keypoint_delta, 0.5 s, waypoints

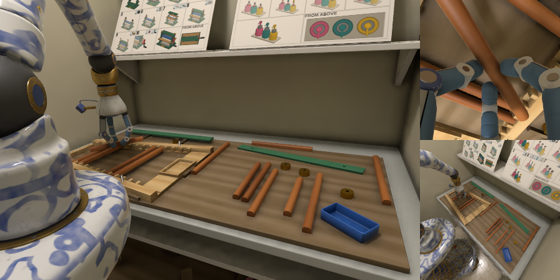R -311 270 819, 0 100 0, 44 0 90, 20, tips 0 -17 147, 17 11 147, -15 8 147. Base. Camera 1147, -2 32 95, 100 5 0

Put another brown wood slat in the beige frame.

R388522546518501513480501491t500502499i496498498m502501500 B500500500
